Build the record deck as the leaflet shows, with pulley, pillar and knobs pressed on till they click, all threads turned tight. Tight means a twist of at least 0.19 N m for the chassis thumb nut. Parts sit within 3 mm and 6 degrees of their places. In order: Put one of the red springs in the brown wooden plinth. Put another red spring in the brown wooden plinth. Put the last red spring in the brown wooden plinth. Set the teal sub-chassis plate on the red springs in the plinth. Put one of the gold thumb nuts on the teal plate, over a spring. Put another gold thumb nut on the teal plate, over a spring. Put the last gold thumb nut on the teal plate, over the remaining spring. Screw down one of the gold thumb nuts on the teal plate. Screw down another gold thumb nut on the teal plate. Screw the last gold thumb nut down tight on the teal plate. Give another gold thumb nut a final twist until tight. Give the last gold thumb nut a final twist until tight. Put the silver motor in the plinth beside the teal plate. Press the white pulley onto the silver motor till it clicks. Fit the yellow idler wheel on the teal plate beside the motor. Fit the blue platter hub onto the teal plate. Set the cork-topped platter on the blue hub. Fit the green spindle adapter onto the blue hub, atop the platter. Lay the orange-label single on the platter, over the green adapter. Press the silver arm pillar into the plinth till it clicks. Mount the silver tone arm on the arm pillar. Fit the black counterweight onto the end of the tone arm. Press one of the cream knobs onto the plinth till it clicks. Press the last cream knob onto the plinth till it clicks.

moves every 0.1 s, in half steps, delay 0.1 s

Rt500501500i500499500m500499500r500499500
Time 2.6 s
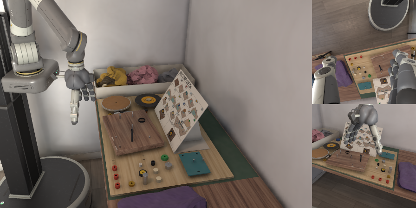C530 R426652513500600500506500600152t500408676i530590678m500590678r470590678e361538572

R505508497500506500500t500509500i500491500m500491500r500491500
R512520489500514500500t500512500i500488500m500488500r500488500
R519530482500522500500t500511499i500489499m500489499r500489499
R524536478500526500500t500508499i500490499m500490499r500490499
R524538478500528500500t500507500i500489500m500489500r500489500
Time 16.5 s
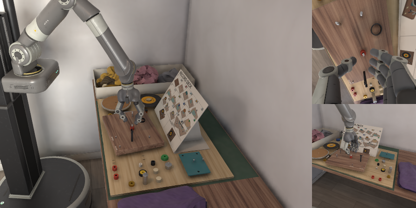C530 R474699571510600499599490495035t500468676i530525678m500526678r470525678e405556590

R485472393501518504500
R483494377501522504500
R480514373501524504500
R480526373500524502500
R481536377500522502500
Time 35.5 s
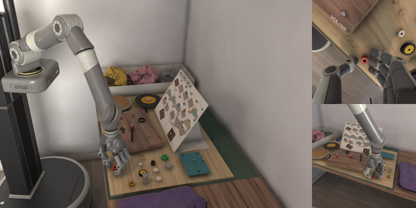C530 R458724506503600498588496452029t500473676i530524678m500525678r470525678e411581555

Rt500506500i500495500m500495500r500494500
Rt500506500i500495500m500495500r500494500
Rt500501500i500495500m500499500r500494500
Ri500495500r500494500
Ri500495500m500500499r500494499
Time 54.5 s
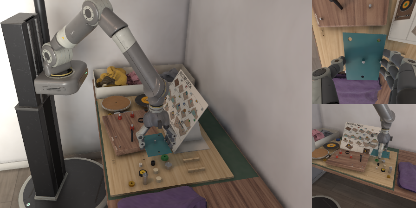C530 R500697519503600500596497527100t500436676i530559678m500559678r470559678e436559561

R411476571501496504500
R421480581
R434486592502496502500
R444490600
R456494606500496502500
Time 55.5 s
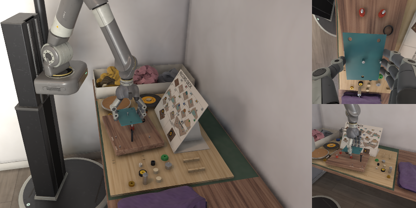C530 R470693568502600500594498533100t500436676i530559678m500559678r470559678e420540585

R498544574
R500546549
R500538527500498500500
R500528510
R499516504
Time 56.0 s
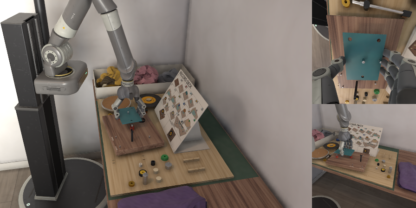C530 R470705586501600500594499535100t500436676i530559678m500559678r470559678e432545591

R500506502
R500500500
hold
hold
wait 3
R502502500
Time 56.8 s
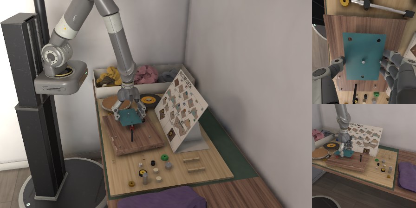C530 R470707586502600500594498535100t500436676i530559678m500559678r470559678e433546590

R504506501500502502500
R504508501
R502508502
R500508500
R500510500
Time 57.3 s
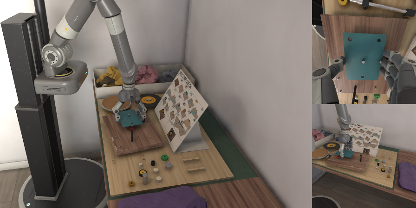C530 R470709586501600500594499534100t500436676i530559678m500559678r470559678e435548590

R500510500
R500510500
R500510500
R500510500
R500510500
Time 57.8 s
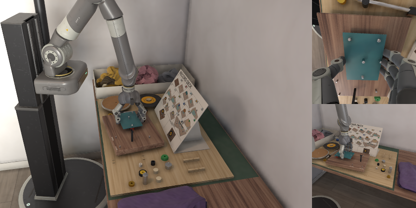C530 R471713586501600500594499534100t500436676i530559678m500559678r470559678e438550590

R500508500
R500498500
hold
hold
hold
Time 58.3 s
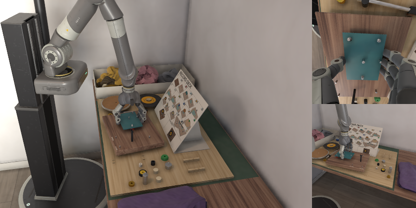C530 R471713586501600501594499534100t500436676i530559678m500559678r470559678e438550589

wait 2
R498500500t500516500i500492500m500491500r500491500
Rt500503500i500499500m500498500r500498500
Rt500499500i500501500m500501500r500501500
Rt500498500i500503500m500503500r500503500
Rt500497500i500504500m500504500r500504500
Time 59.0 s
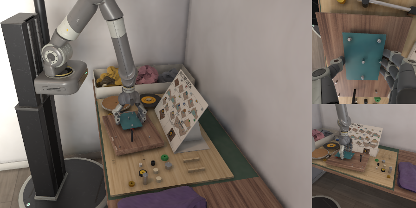C530 R471713586501600501594499534103t500434676i530560678m500560678r470561678e438550590

Rt500495500i500507500m500506500r500506500
Ri500506500
Rt500497500m500504500
Rt500499500r500502500
Rt500501500
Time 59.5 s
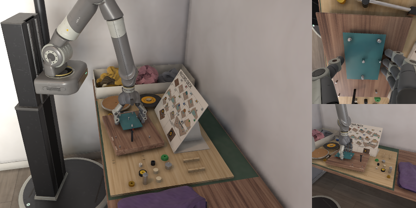C530 R471713586501600500594499534114t500430676i530567678m500567678r470567678e438550590

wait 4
R500492498
R500472498
R498456502500498500500
R495448505502492500500
R492454510502486498500
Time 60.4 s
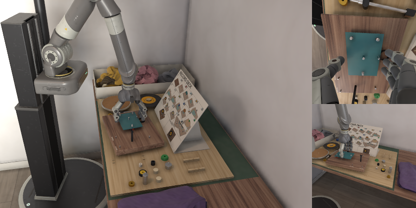C530 R470706586501600501594499535113t500431676i530568678m500567678r470567678e430545590

R485476514502478498500
R481498518503474497500
R488506513503480497500
R493506506502488500500
hold
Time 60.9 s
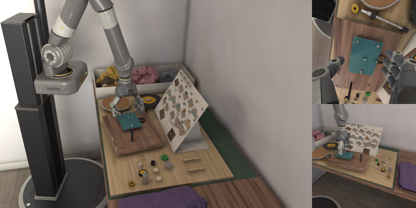C530 R467702590503600503585496552113t500431676i530568678m500567678r470567678e426542589

hold
hold
Rt500503500i500497500m500498500r500498500
Rt500511500i500489500m500490500r500490500
Rt500512500i500488500m500489500r500489500
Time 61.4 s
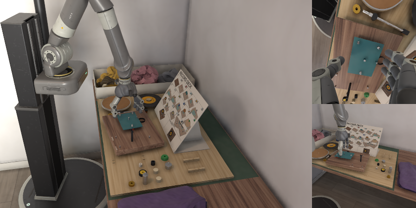C530 R467702590503600503585496553111t500432676i530566678m500566678r470566678e426542589

Ri500488500m500489500r500489500
Rt500506500i500488500m500489500r500489500
Rt500504500i500489500m500489500r500489500
Rt500505500i500495500m500495500r500495500
Rt500507500i500496500m500495500r500495500
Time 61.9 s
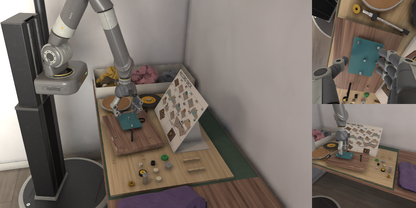C530 R467702590503600503585496553083t500443676i530548678m500549678r470549678e426542589

Rt500503500i500499500m500499500r500500499
Rt500503500i500496500m500495500r500495500
Ri500499500m500498500r500498500
Rt500505500
Rt500504500i500499500m500498500r500498500
Rt500513498i500494499m500493499r500494499
Rt500502500i500501500m500501500r500501500
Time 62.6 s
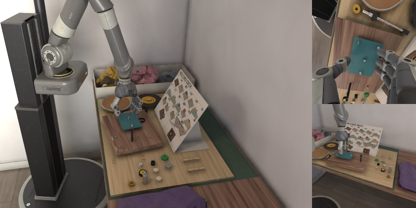C530 R467702590503600503585496553071t500451676i530545678m500545678r470545678e426542589

Ri500502500m500502500r500502500
hold
hold
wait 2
R500494500
R500486500e500484502
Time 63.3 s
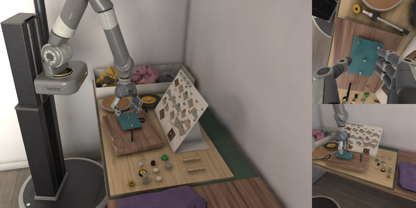C530 R467702590503600503585496553069t500452676i530545678m500545678r470545678e426542589

R498474500e504472501
R500464500e502462500
R500454500e494456501
R500448500e488452503
R500452500e494456499
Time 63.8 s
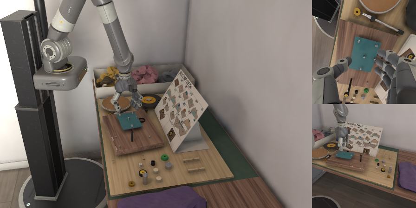C530 R467692590503600503585496553069t500452676i530545678m500545678r470545678e424532589

R500460500e500460498
R500462500e500460500
R500462500e502462500
R500460500e500460500
R500462500e502462500
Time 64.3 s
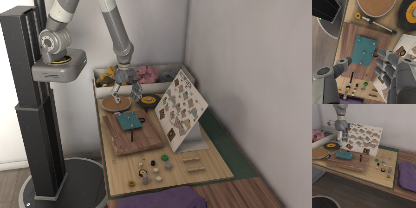C530 R467681590503600503585496553069t500452676i530545678m500545678r470545678e424520589

R500462500e502460500
R500460500e502460500
R500458500e498458500
R500460500e500460500
R500460500e500460500
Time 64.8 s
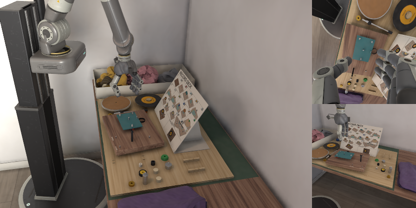C530 R467671590503600503585496553069t500452676i530545678m500545678r470545678e424512589

R500462500e502462500
R500462500e502462500
R500464500e504462499
R500472500e512466499
R500484500e512478499
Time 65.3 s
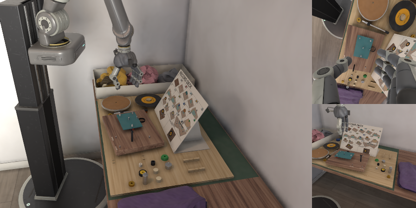C530 R467659590503600503585496553069t500452676i530545678m500545678r470545678e425499589

R500494500e504492499
Re498498500
hold
hold
hold
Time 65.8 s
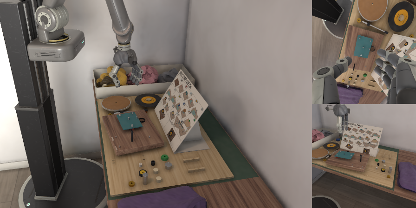C530 R467658590503600503585496553069t500452676i530545678m500545678r470545678e426498589

R503506514502492498500
R506514529502482498500
R508526547503470497500
R510536563505458497500
R505544571507450496500
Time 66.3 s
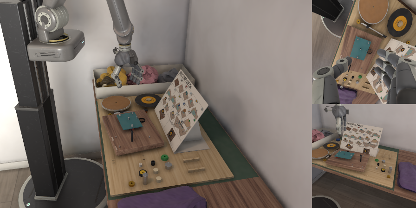C530 R468661596504600505577494563069t500452676i530545678m500545678r470545678e430500589

R500548574509444496500
R493552571511440495500
R486554567513438495500
R478556558514438497500
R470558550512438499500
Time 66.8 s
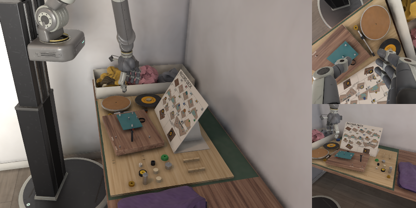C530 R467675616501599516533485593069t500452676i530545678m500545678r470545678e445512587

R460558542511436502500
R450558533511436504500
R444558525511440504500
R436558516511442504500
R432558509510444506500
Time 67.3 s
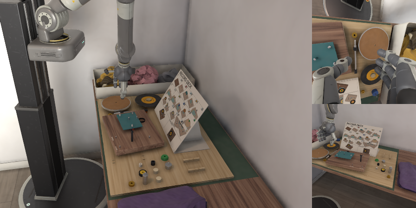C530 R455692627487596523475474593069t500452676i530545678m500545678r470545678e460530584

R433556502506448507500
R438548497503456505500
R444542496503464505500
R456536493503472503500
R468530495503480503500
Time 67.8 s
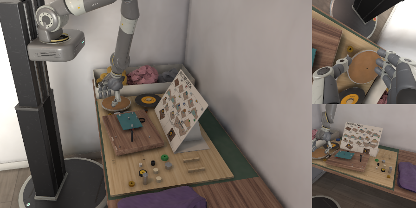C530 R437706627472594520438467571069t500452676i530545678m500545678r470545678e470546589

R481522496500486502500
R489514498
R496506499500498500500
R498502500
hold
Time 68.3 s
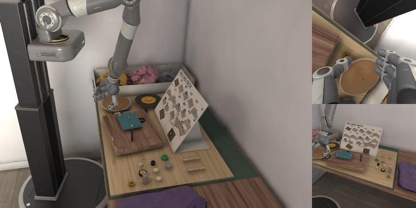C530 R432712627468593517431465563069t500452676i530545678m500545678r470545678e473552593

hold
hold
R500516498
R501534496
R502534498
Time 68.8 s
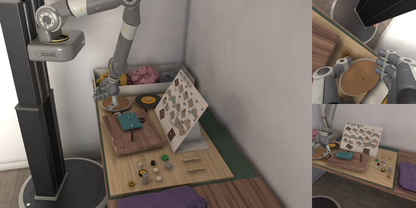C530 R432713626468593517431465563069t500452676i530545678m500545678r470545678e473554594

R502524498
R500512498
hold
hold
R487504507t500497501
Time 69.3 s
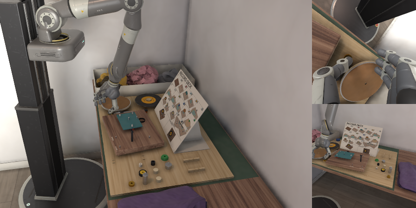C530 R432718626469594517430465563067t500454675i530545678m500545678r470545678e475558597

R475504516t500496501
R465506520
R464506522
R463506520
R462508521
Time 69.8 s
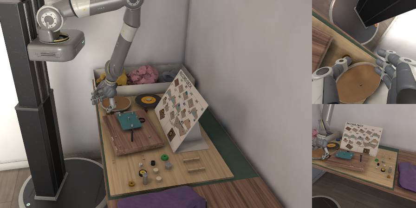C530 R427718630470594517430467563071t500450676i530545678m500545678r470545678e474558612

R467508517t500501500
R472506514t500502500
R482502510
R489494505t500503501
R494482501
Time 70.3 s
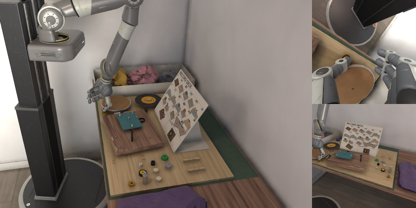C530 R421718633470594516430467563071t500450676i530545678m500545678r470545678e473559619

R498474500t500501500
R500480500
R500490500
hold
hold
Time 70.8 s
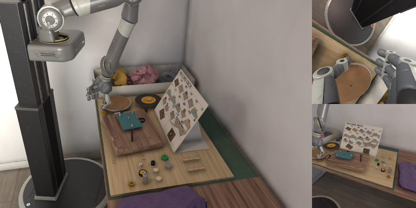C530 R421713633468593517431465563069t500452676i530545678m500545678r470545678e473555615

R500500500
hold
Rm500501500r500501500
Rt500493502i500512502m500507501r500511502
Rt500478504i500535501m500522503r500534501
Rt500464502i500558492m500530502r500557492
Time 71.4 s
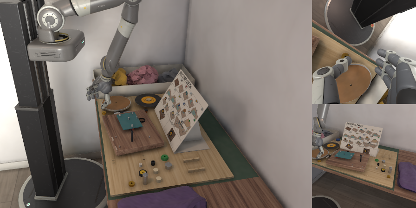C530 R421713633468593517431465563072t500451676i530548678m500547678r470548678e473555614

Rt500462498i500554486m500537498r500563480
Rt500476497i500539483m500526497r500547478
Ri500521488
Rt500492498i500512491m500505499r500510492
Rt500495499i500509493
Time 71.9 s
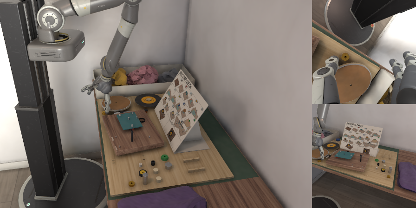C530 R421713633468593517431465563152t500412677i530618663m500590678r470622659e473555614

R500500500498500498500t500502499i500506495m500496500
R503502497494498491500t500512500m500488500e487492560
R507504494490496482500t500511499
R510508492489494476500t500509499m500489500e461498629
R514512491486494472500t500508499m500489500e452510629
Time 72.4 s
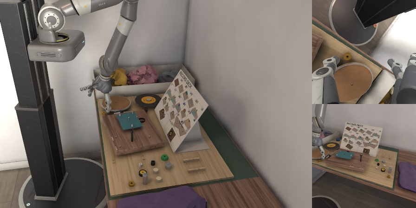C530 R422714632474596513428472563139t500417677i530625657m500580679r470624657e470554627

R516518488485496470500t500507500m500489500e448524626
R512526489486496472500t500507500m500489500e446538618
R508530492489496478500t500507500m500489500
R507526494493498487500t500507500m500489500
R503516495497498495500t500507499m500489499
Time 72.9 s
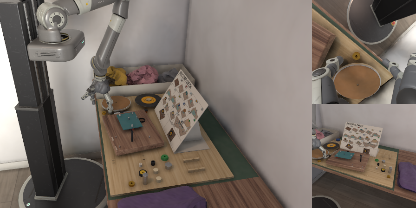C530 R425720630497600501421497562113t500427677i530625657m500564678r470624657e458561656

R500508498t500508499m500489499
R500502500500500498500t500508499m500488498
Rt500509500m500488493
Rt500509500m500488488
Rt500510500m500487484
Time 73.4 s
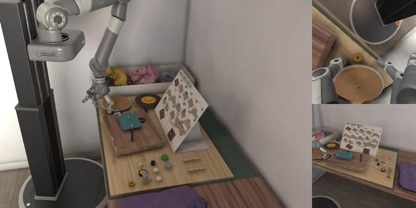C530 R426722629500600500421500561084t500438676i530625657m500546676r470624657e456564660

Rt500510500m500489489
R498500500t500509498m500489494
Rt500512490m500497498
Rt500512486m500495499
Rt500512484m500497500
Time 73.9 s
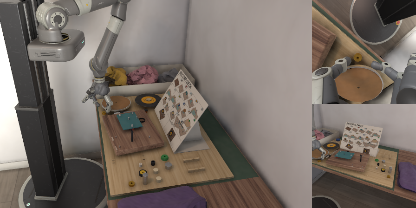C530 R426722629500600500421500561050t500455671i530625657m500529660r470624657e456564660

Rt500511489
Rt500508495
Rt500507499
Rt500496505i500499500m500496499r500499501
Rt500493503i500500499m500501500r500501500
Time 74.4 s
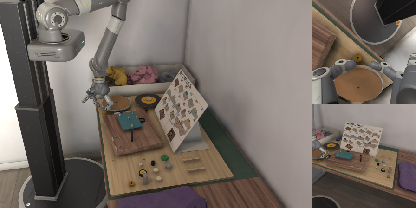C530 R426722629500600500421500561033t500469657i530625657m500526660r470624657e456564660

Rt500503500i500501499m500501500
hold
hold
Ri500499501
R503496497
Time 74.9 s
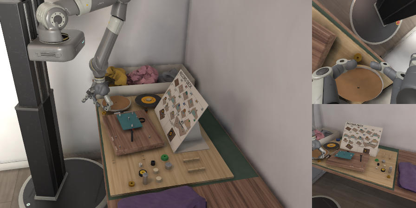C530 R426722629500600500421500561032t500471659i530625656m500526660r470625656e456564660

R508486490
R513482485
R515494482
R513508485
R508514492
